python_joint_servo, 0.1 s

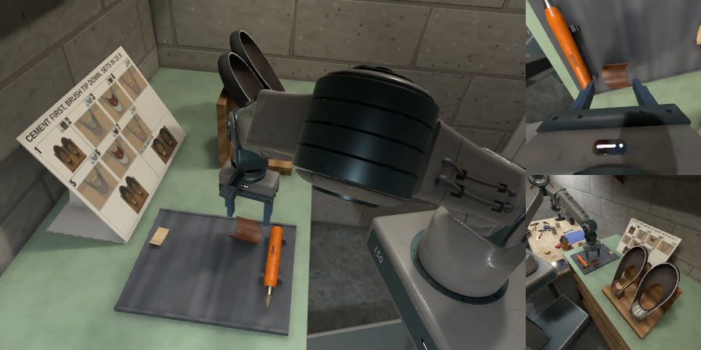R joints -22 55 -69 125 68 55 30, 408 -207 81, -1 0 -100, 88 -48 0, 70. Torso joints 554. Camera 501 311 665, -17 -73 -66, -98 19 4
arm.servo_j([-0.391, 0.960, -1.206, 2.178, 1.185, 0.965, 0.522])
arm.gripper.move(0.070)
torso.move(0.554)

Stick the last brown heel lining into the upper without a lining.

arm.servo_j([-0.371, 0.979, -1.170, 2.177, 1.219, 0.945, 0.504])
arm.gripper.move(0.030)
